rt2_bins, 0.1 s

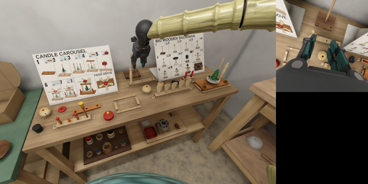R 795 32 1015, 39 15 -91, 37 -93 0, 44. Base. Head 3 43. Camera 133 3 1392, 73 3 -68, 5 -100 0

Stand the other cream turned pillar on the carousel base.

0 127 137 127 128 129 129 154 128 128 128 128 128
